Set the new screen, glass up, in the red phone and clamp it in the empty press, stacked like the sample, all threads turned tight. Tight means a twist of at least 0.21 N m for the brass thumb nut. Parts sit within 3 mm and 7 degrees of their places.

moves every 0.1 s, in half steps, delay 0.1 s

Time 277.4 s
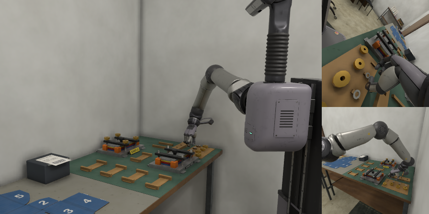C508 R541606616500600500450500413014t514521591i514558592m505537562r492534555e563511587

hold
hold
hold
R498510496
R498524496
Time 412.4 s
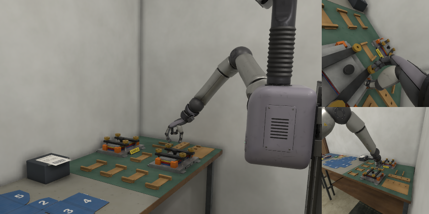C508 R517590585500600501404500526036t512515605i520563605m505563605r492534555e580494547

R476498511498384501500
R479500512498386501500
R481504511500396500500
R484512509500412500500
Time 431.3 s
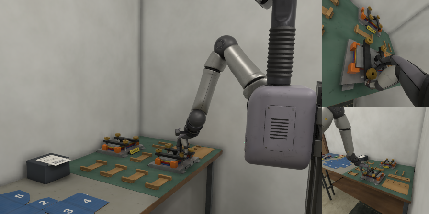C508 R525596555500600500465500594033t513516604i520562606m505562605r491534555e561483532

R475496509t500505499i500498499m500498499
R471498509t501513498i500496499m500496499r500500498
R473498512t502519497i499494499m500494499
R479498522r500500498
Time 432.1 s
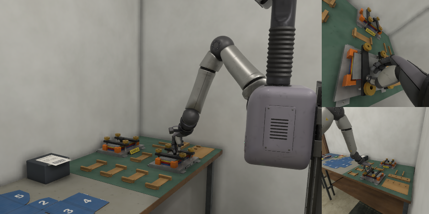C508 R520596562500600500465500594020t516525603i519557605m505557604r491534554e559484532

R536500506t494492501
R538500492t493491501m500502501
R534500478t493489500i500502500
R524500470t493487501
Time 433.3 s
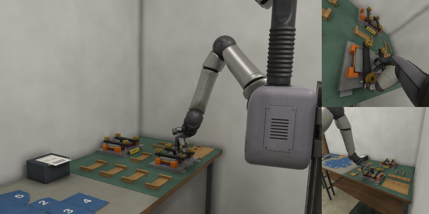C508 R522596557500600500465500594039t509509605i520561605m505561606r491533556e560484531

R484498529t506514499e497506503
R501500532t502515499e508504508
R515498533t500516498e516502512
R528500523t497510498e524500515
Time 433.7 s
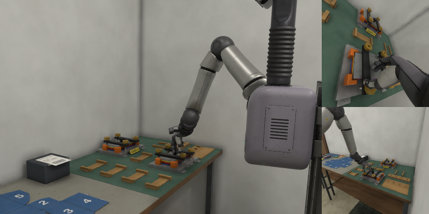C508 R519596560500600500465500594032t517516605i520561605m505561606r491533556e559484531

R537498514t495506499e529498516
R539500498t493500500e528498514
R533500485t494496501e525496511
R521500473t494493501e515498504
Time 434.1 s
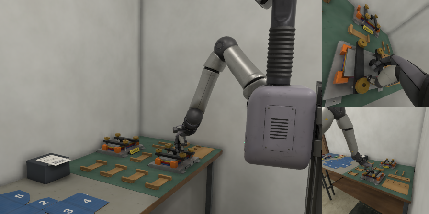C508 R525596564500600500465500594020t514528603i520561605m505561606r491533556e564484534

R509500470t497491501e504498500
R495500469t499489502e494498496
R483498472t501488502e483500492
R474498476t503489502e477500488
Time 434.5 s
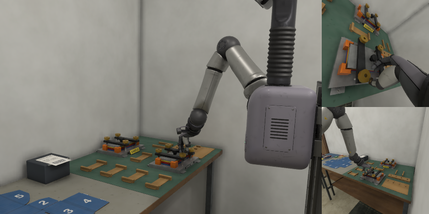C508 R527596560500600500465500594024t508524603i520561605m505561606r491533556e564484534

R467498480t504488502e475502487
R463498486t510488502e475504487
R462498493t514490502e478504490
R466498506t518494503e485504496
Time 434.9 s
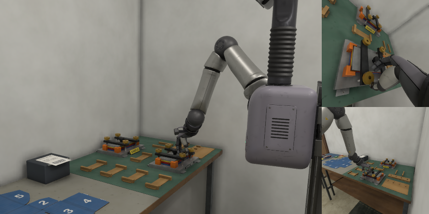C508 R524596558500600500465500594031t498517602i520561605m505561606r491533556e561484532

R473498518t521499503
R483498525t525505503
R494498527t528511502
R504498524t529516502
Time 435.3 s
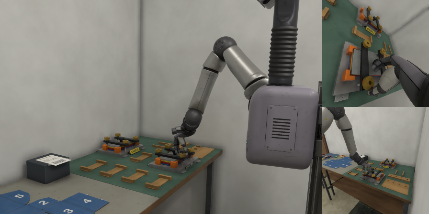C508 R522596561500600500464500593046t498502603i520561605m505561606r491533556e560485533

R512498517t526522500
R514498507t526526499
R514498496t523530497
R510498487t519531495
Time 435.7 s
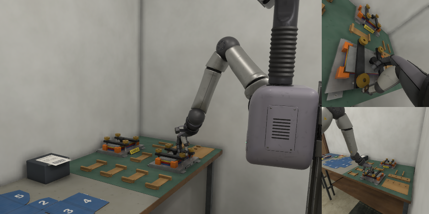C508 R526596562500600500464500593046t512502604i520561605m505561606r491533556e563484534

R501498482t515530494
R487498480t511528493
R473498479t509525493
R462498484
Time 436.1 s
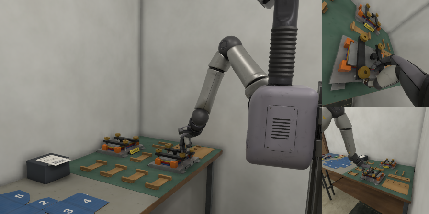C508 R529596559500600500464500593031t519517604i520561605m505561606r491533556e565484535

R457498486t511519494
R469498485t513517495
R486500482t516516495
R491500484t519515495
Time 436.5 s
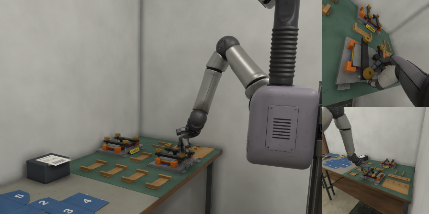C508 R527597556501600500465500594025t509523603i520561605m505561606r491533556e562484533

Rt519512496
Rt519508497
Rt520505497
Rt520503498i500499500
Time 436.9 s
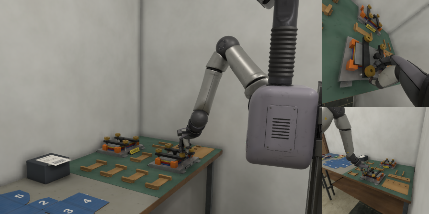C508 R527597555500600500465500594021t510528603i520561605m505561606r491533556e562484533

Rt520502498
Rt516503498i500498500
Rt508498499i500501500m500502500
R503498501500502500500t488490503i500502500
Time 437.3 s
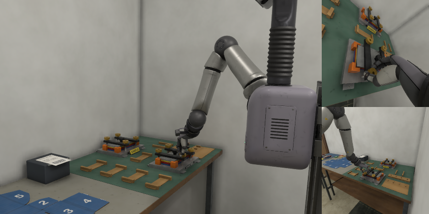C508 R525597555500600500465500594020t531528601i520560605m505561606r491533556e562484533

R504498498500504500500t483489503
Rt483491502
hold
R499498498500502500500
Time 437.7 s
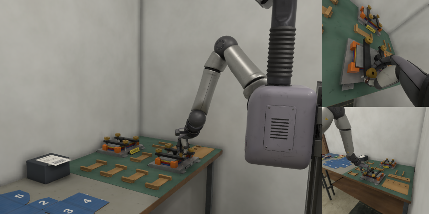C508 R525597555500600500467500594033t515517604i520563605m505563606r491533556e561484533

R499498498500504500500
hold
hold
hold
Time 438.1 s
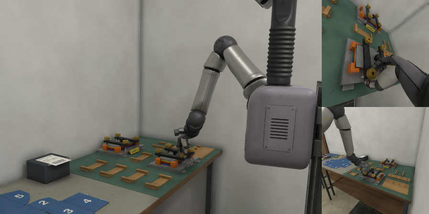C508 R525597555500600500468500595035t513515604i520563605m505563606r491533556e561484532

Rt500501500i500499500m500499500
Rt500505500i500495500m500494500
R502500499500502500500
R502500499500504500500t499505500i500495500m500494500
Rt499504500i500495500m500494500
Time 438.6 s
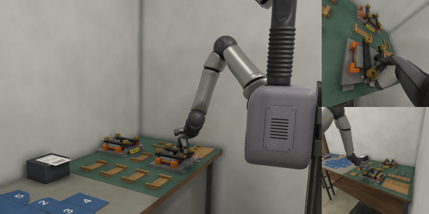C508 R525597555500600500469500595026t513519604i520558605m505558606r491533556e561484532

R499498498500504500500t500499500i500499500m500494500
R499498498500504500500t501505499i499497499m500497498r500500499
R500498496500504500500t502517495i499492498m500493496r500500498
R500498496500506500500t503526491i498488496m500489494r501500497
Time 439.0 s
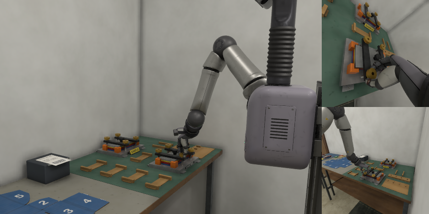C508 R525597555500600500471500596024t513520604i520557605m505555606r491533555e560484532

R501498497500520500500e489502494
R499498498500540500500t503524492i498487496m499487495r500500498
R499498498502564499500t504526491i498486496r500500498e462506479
R499498498502580499500t506528490m499485494r500500498
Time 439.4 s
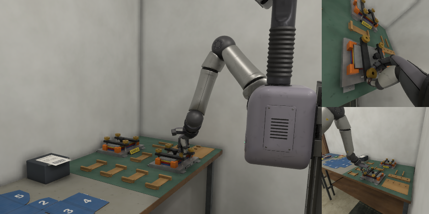C508 R525597555500600500481500598021t511522604i520556605m505555605r492533553e559484531

R501498497500580500500t508528489r500500498
R503498497500568500500t511528489r500500498
R505498496500544500500t513528489m499485493r500500498
hold
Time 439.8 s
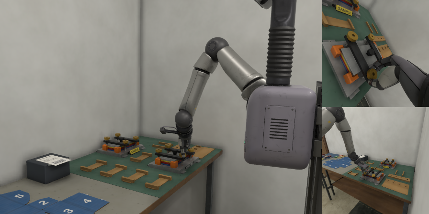C508 R525597555500600500528500596020t506522604i520554605m505555606r492533550e552486528

hold
Rt514528489r500501499
R503498497
hold
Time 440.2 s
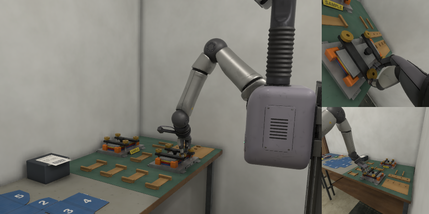C508 R525597555500600501533499594020t507523604i520555605m505555605r492534549e552487528

R503498497500512500500t515529488i498487495r500501499
R503498497500534500500
R503498497500552500500
R501498497500562500500
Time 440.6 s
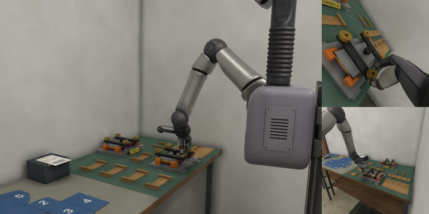C508 R525597555500600501542500591020t508522604i521555605m505555605r492535548e551488529

R501498497500554500500t515529488i497486495r500501499
R501498497500536500500
hold
Rt517529487
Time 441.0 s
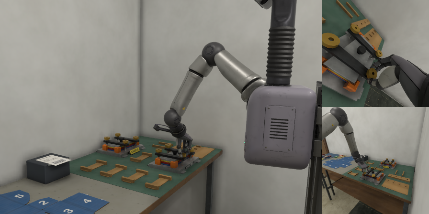C508 R525597555500600500564500577020t508522604i521554605m505555605r492536547e550490530

hold
hold
Rt510515496i498493498m500492497
Rt499500500i500499500m500499500
Rt500498500i500501500m500501500
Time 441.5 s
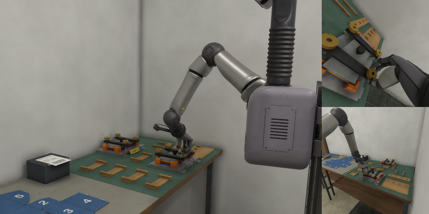C508 R525597555500600500565500576021t508522604i522555605m505556605r492536547e550490531

Rt501497500i500503500m500502500
Rt502497500i500504500m500504500
Rt503494500i500507500m500507500r500499502
Rt504495501i499506500m500505500r500498505
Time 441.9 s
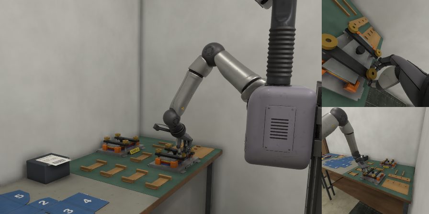C508 R525597555500600500566500575028t508519604i522558605m505559606r492536547e550490531

Rt503497501i498504500r500498505
Rt503500500r500499505
Rt502501500i499500500r500500504
Rr500500503
